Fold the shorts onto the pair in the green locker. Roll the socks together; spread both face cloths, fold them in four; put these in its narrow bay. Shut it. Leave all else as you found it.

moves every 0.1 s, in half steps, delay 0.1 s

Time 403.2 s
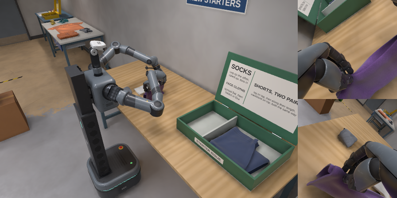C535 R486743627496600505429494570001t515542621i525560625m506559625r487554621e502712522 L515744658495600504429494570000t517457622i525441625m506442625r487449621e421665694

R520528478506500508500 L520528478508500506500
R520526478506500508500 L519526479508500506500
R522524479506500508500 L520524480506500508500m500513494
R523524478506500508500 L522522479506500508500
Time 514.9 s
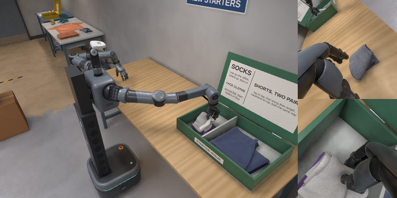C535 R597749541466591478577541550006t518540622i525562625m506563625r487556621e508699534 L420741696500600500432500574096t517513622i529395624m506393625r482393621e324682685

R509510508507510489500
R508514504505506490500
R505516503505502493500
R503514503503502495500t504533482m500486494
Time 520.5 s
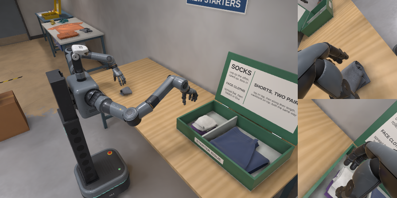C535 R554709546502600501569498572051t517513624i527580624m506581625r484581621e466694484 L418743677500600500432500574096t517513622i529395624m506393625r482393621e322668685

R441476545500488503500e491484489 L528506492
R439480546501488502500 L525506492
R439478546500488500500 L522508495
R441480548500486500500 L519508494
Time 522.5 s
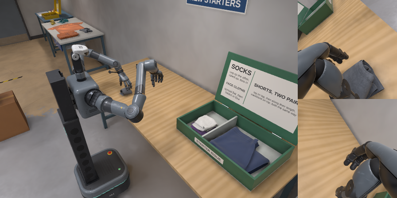C535 R503697587500600500540500592051t517513624i527580624m506581625r484581621e470692489 L429755673500600500432500574096t517513622i529395624m506393625r482393621e337665690

hold
L502506499
L502512499
L503518497
L503522497
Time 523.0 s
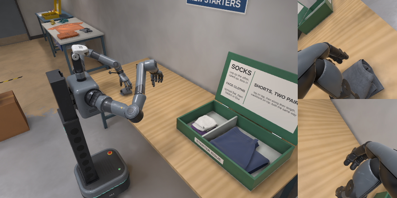C535 R503697587500600500540500592051t517513624i527580624m506581625r484581621e470692489 L430757673500600500432500574096t517513622i529395624m506393625r482393621e339665690

L502526499
L502526499503498500500
L500526500
L500526500500500500500
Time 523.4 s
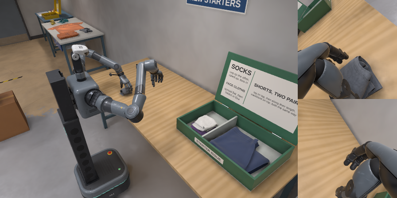C535 R503697587500600500540500592051t517513624i527580624m506581625r484581621e470692489 L430763673500600501432499573096t517513622i529395624m506393625r482393621e341666691

L500526500
L500526500
L500520500
L500512500
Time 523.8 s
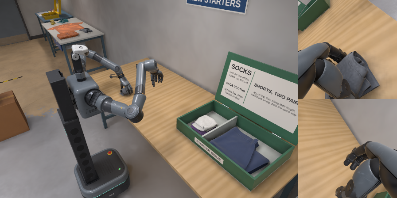C535 R503697587500600500540500592051t517513624i527580624m506581625r484581621e470692489 L430768673500600500432500573096t517513622i529395624m506393625r482393621e344668692

L500506500
L500504500
hold
hold
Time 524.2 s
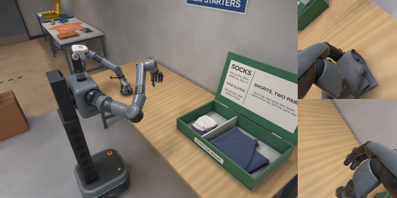C535 R503697587500600500540500592051t517513624i527580624m506581625r484581621e470692489 L430769673500600500432500573096t517513622i529395624m506393625r482393621e345668692

hold
Lt500496501i500502501m500504500r500504500
Lt500490503i500505502m500502500r501507500
Lt500480505i499510503m500506501r501507500
Lt500479504i499512503m500506501r500505500
Lt501473502i499514503m500509501
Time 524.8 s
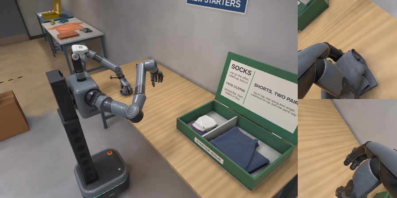C535 R503697587500600500540500592051t517513624i527580624m506581625r484581621e470692489 L430769673500600500432500573082t517499626i528403626m506398625r483400621e345668692

Lt501470499i499517501m500510500r500503500
Lt502470497i499517500m500510500
Lt502476494i499513498m500508499r500503500
Lt502480491i499517495m500514498r500504500
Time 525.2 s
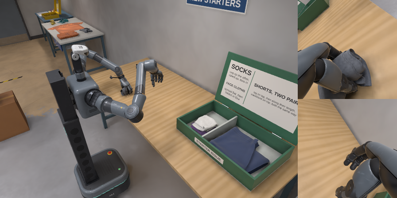C535 R503697587500600500540500592051t517513624i527580624m506581625r484581621e470692489 L430769673500600500432500573035t518467626i526422628m506409626r483403621e345668692

Lt501496496i499509497m500509499r500504500
Lt499520502i501494499m500500499r500504500
Lt499534503i502482500m500492501r500503500
Lt499534501i502482499m500492500
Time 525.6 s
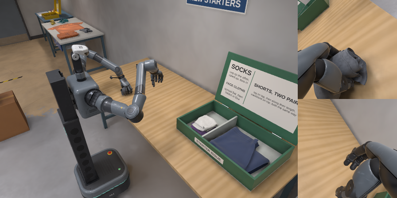C535 R503697587500600500540500592051t517513624i527580624m506581625r484581621e470692489 L430769673500600500432500573034t518471623i526424625m506416624r483408621e345668692

Lt499523499i501487499m500495500
Lt500510499i500496500
Lt500501499
Lt500497500i500503500m500502500r500502500
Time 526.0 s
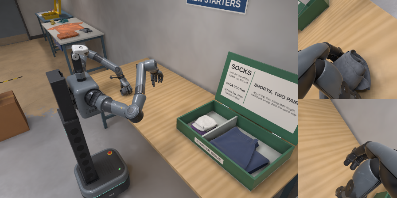C535 R503697587500600500540500592051t517513624i527580624m506581625r484581621e470692489 L430769673500600500432500573073t517498623i528409625m506410624r483409621e345668692

Lt500494500i500504500m500504500r500504500
Li500504500
Lt500485500i500506500m500504500r500505500
Lt501472497i499514499m500508499r500505500
